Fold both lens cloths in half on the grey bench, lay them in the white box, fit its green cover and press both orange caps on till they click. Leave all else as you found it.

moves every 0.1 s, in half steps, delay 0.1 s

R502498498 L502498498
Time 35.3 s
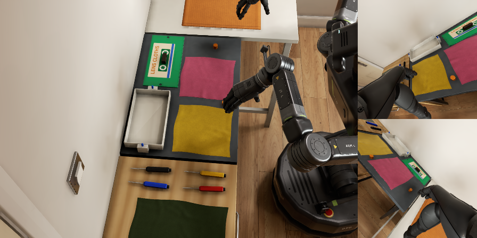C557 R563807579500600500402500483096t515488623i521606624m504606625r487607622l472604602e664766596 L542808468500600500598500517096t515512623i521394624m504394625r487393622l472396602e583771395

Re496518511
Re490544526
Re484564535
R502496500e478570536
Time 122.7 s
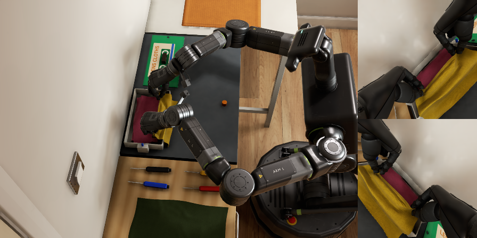C557 R463834495491600499402491483000t515538626i525549625m506551626r490543556l478542551e545811555 L459834455491600503593509465000t516461625i525449626m506451625r490457556l478458551e532796380

R446518507500500510500 L444516505504500510500e487520531
R450512506500500510500 L448514505504500510500e489518530
R460510505499500508500 L460512503503500508500
R472506505 L472506503501500506500
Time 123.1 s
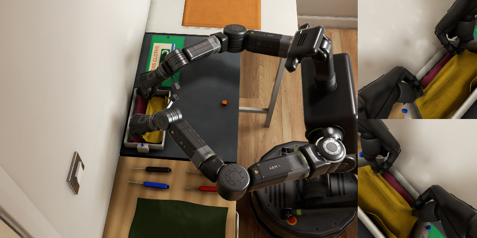C557 R452838497485599498403485483000t515538626i525549625m506551626r490543556l478542551e543813550 L447838456486599505593515465000t516461625i525449626m506451625r490457556l478458551e529799386

R488502502
R500498500 L500498502500500500500
R506494499500500500500t501513495i497496498m500496496r500499502l500499501 L506496501t500487495i498504498m500502498r500501502l500501501
R510494500500500498500t501502497i500508501m500505498r500499504l501499503 L508494501500500498500t499499498i500493501m501494499r500502507l501502505
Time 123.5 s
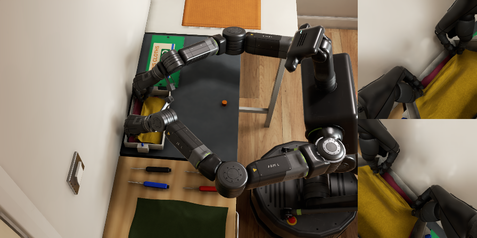C557 R447839497484599497403483483000t515538626i525549625m506551626r490543556l478542551e542813548 L444839457484599506592517465000t516461625i525449626m506451625r490457556l478458551e529800388

R510494500499500496500t500494499i499509500m500511499r500496507l501497506 L510492498499500496500t499507499i500491499m501488500r500502506
R510490500t500492499i500514501m500511500r500498508l501498507 L510488500t499509499i499489499m500488500
R510476498502500498500i499509499e497482496 L510476500t499509500m500491501r500500502l500500502
R510464498t500496500i499504499e498476498 L512466500498500498500i499496500m500497500r500500502l500500502
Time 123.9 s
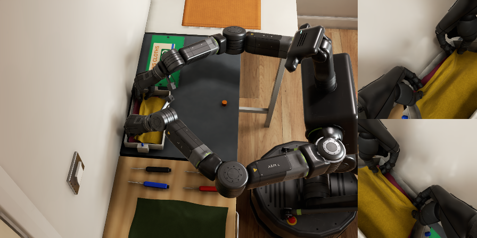C557 R449839497485599497402485484009t515535624i524558626m506560625r490540563l479539556e542812549 L445838457486599505593515465009t515465624i524441625m506441625r490460562l478460556e529799388

R510462498t500499500l500500501 L510464498t500501500
R508474501i500499500r500500501l500500501 L508474501i500501500r500500502l500500502
R504486501m500499500 L504486501r500500502
hold
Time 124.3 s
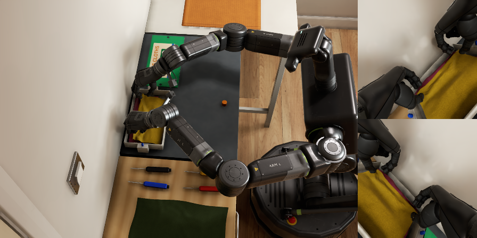C557 R450833497486599498402486483017t515531624i523563625m506563625r490540565l479539559e542808549 L446833457487599505593514465017t515469624i523437625m506437625r490460564l478460557e529797388

Ll501501501
Lr500500501
hold
R506492499 L506492499
R514482500 L514484498
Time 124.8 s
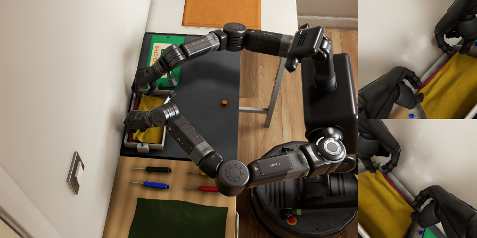C557 R451832497486599498402486483016t515531624i524562625m506562625r490540566l479539560e542808549 L446832457487599504593514465017t515469624i523438625m506437625r490460566l479461559e529796388

R525470502498502500500 L527470491
R536462508498504498500 L540458483
R537466526499506496500t500494500i500506500m500506500 L551458463t500506500i500494500m500494500
R531478552501508494500 L555470438e531488430
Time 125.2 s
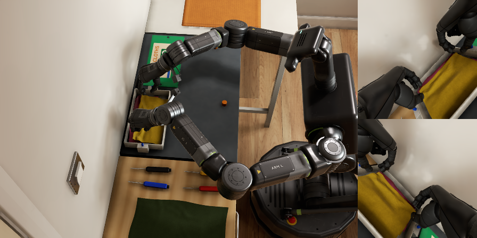C557 R454828497486599497402486485016t515531624i524562625m506562625r490540566l479539560e543807552 L451827455487599504593514465017t515469624i523438625m506437625r490460566l479461559e530794384

R522492571501512494500 L553480416e541494416
R517500580501514492500 L552486408502500498500e547500415
R518504582501514492500m500501500 L553488406499500496500e551504419
R518502584501514492500 L553486404e556504424
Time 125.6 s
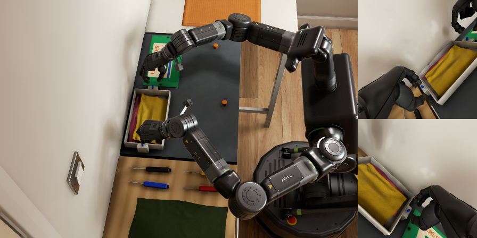C557 R459826510490600499401490492028t515525624i524568625m506568625r490540566l479539560e546806560 L461823440487599505593514465028t515475624i523432625m506432625r490460566l479461559e538792367

R518502586501516492500 L555486404
R518500586501516492500 L555486404500500498500
R518506586501514492500 L552490408499500496500
R516506586499512494500 L545488418
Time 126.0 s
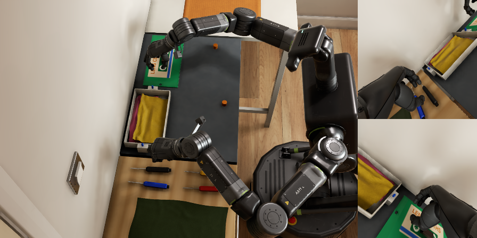C557 R463826529497600500400497504028t515525624i524568625m506568625r490540566l479539560e552806568 L473820418488599504593513465028t515475624i523432625m506431625r490460566l479461559e551794352

R519512590499510494500 L535490440
R520518594e535506543 L522492464
R518520582 L510496486
R514516561
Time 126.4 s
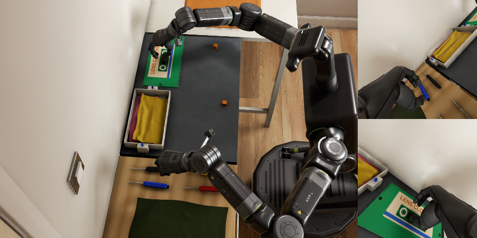C557 R467830547500600499400500510028t515525624i524568625m506568625r490540566l479539560e558807576 L479819407489599504593512465028t515475624i523432625m506431625r490460566l479461559e561796343

R509508533
R505502515
hold
hold
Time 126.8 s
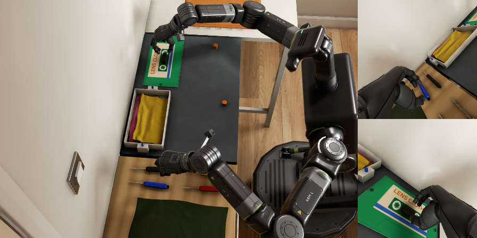C557 R468832554500600499400500510028t515525624i524568625m506568625r490540566l479539560e562808580 L479819407489599504593511465028t515475624i523432625m506431625r490460566l479461559e561796343

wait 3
R502502500
R502510500
R502526500
R502536500
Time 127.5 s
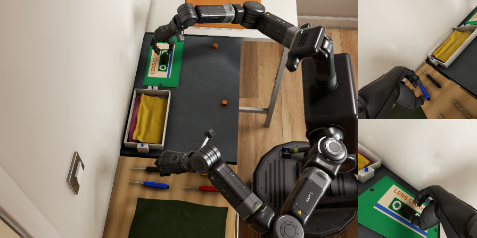C557 R468833554500600500400500510028t515525624i524568625m506568625r490540566l479539560e562809580 L479819407489599504593511465028t515475624i523432625m506431625r490460566l479461559e561796343

R502540500502502500500
R502538500t500502500i500498500m500497500
R502526500t500504500i500496500m500495500
R504514499i500496500m500495500
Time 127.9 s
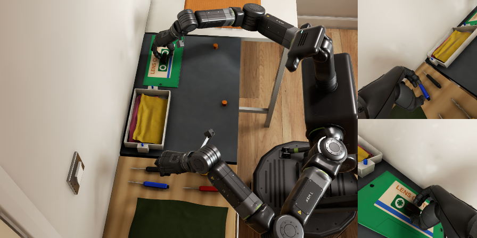C557 R468839554500600500401500510028t515525624i524568625m506568625r490540566l479539560e563813581 L479819407489599504593511465028t515475624i523432625m506431625r490460566l479461559e561796343

Rt500504500i500495500m500495500
Rt500504500i500495500m500495500
Ri500495500m500499500
Rt500503500i500495500
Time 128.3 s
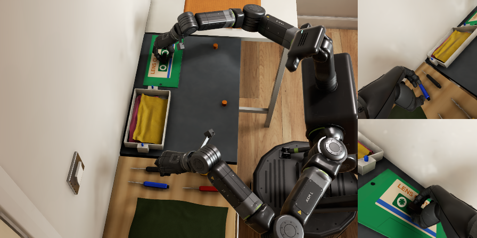C557 R468842553500600500401500510017t515530624i524562625m506562626r490540566l479539560e563814581 L479819407489599504593511465028t515475624i523432625m506431625r490460566l479461559e561796343

Rt500502500i500499500m500497499
Rt501506498i499497498m500495498r500500498l500500498
Rt501510497i499495498m499493498r500500497l501500497
hold
Rt501511497i499494498r500500497l501501497
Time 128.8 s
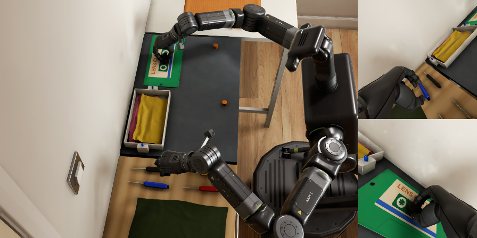C557 R468843553500600500401500510014t515531624i524561625m506561625r490540564l479539558e563814581 L479819407489599504593511465028t515475624i523432625m506431625r490460566l479461559e561796343

R502494502t501509497i499495498m500495498r500500497
R502484502t501508498i499496499m500496498l500500498
R500466502r500500497l500500498
R500446500t501507498l500500498
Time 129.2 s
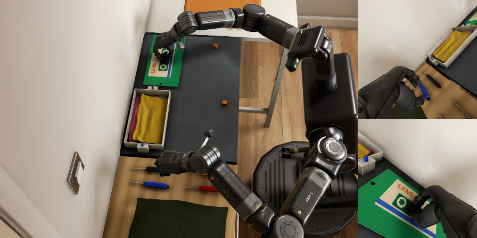C557 R468842554500600500401500510014t515531624i523560625m506560625r490540561l479540555e563813581 L479819407489599504593511465028t515475624i523432625m506431625r490460566l479461559e561796343

R501434494m500497499r500501497l500501498
R499432484l500501498e484466486
R494444466t500507498i500497499e476468480
R489460447r500501499l500501499 Le498492502
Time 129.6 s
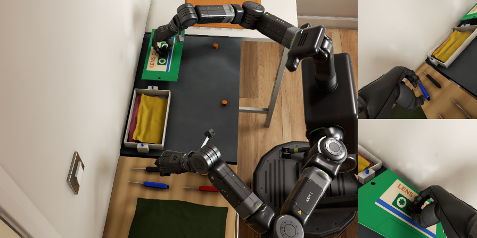C557 R468831552500600500401500510014t515531624i523560625m506560625r490541558l479541553e561808579 L479819407489599504593511465028t515475624i523432625m506431625r490460566l479461559e561796343

R486478425
R481486410r499501499 L502496500500500500500
R479496400
R478500394
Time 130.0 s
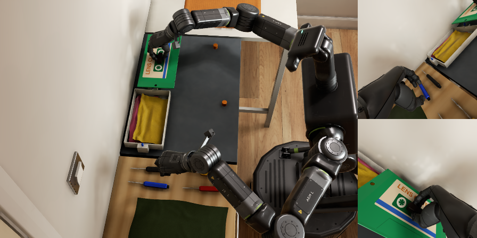C557 R464825536500600500401500510014t515531624i524560625m506561626r490542557l478541552e554804572 L479819407490599504593511465028t515475624i523432625m506431625r490460566l479461559e562795343

R479500396
R479498396
R479498396e463488423
R479498398e466486418
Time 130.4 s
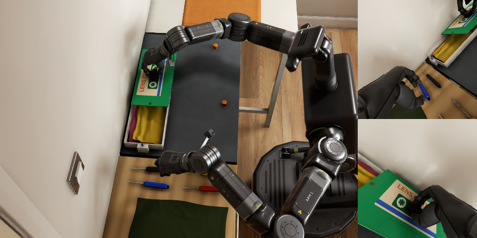C557 R460826517500600500401500510014t515531624i524560625m506561626r489542557l478541552e546804558 L479819407490599504593511465028t515475624i523432625m506431625r490460566l479461559e562795343

R479500400e470486416
R480498402
R485498421
R489498447
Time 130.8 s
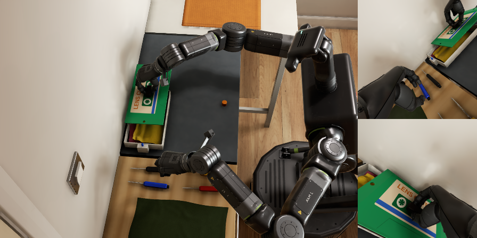C557 R455826495501600501401500510014t515531624i524560625m506561626r489542557l478542552e539800542 L479819407490599504593511465028t515475624i523432625m506431625r490460566l479461559e562795343

R495498472
hold
hold
R503496504
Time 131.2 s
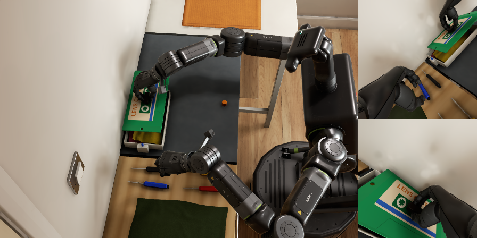C557 R453827489500600501401500510014t515531624i524560625m506561626r489542557l478542552e538800534 L479819407490599504593511465028t515475624i523432625m506431625r490460566l479461559e561795343

hold
hold
R503496495
R504496487
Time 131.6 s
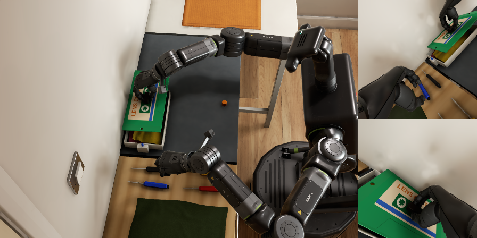C557 R453827489500600500401500510014t515531624i524560625m506561626r489542557l478542552e538800534 L479819407490599504593511465028t515475624i523432625m506431625r490460566l479461559e561795343

R504496473
R506496461500498502500
R506496452
R505498455501500504500
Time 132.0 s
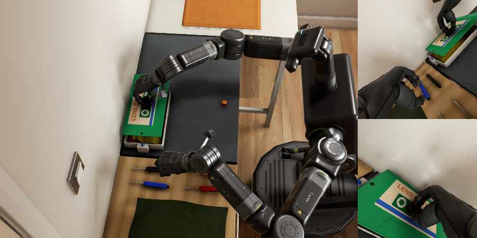C557 R454827484500600500400500510014t515531624i524560625m506561626r489542557l478542552e537799531 L479819407490599504593511465028t515475624i523432625m506431625r490460566l479461559e562795343

R504502463
R506508475
R504516489500500500500
R504520497
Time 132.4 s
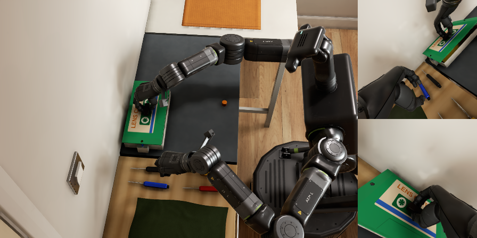C557 R454828476498600501401498510014t515531624i524560625m506561626r489542557l478542552e537800525 L479819407490599504593511465028t515475624i523432625m506431625r490460566l479461559e561795343

R502520502
R502518502
R502512502
R502506502
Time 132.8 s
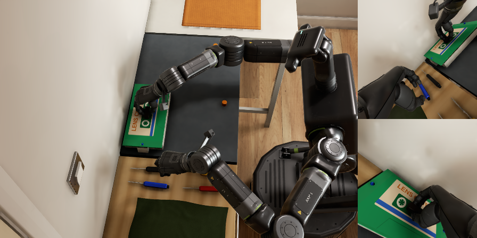C557 R454833475499600501400498510014t515531624i524560625m506561626r489542557l478542552e537802525 L479819407490599504593511465028t515475624i523432625m506431625r490460566l479461559e561795343

hold
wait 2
R504498501t500503499i500498499m500498499
Rt501500500i500499500m500499500
R502496502t500499500i500501500m500501500
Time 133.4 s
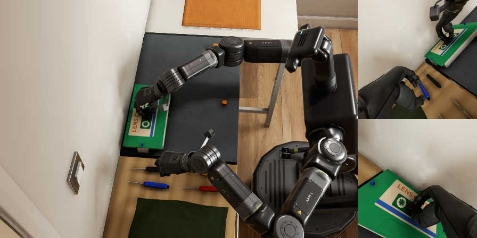C557 R454833475498600501400498510015t515531624i524560625m506561625r489542557l478541552e537803525 L479819407490599504593511465028t515475624i523432625m506431625r490460566l479461559e561795343

R502492502t500499500i500502500m500502500
R502476502t500498500i500503500m500503500e501482494
R505462503t500497500i500504500m500503500e501474494 L505498503
R513452516t500494500i500507500m500507500r500499502l500499502 L510498513500498500500
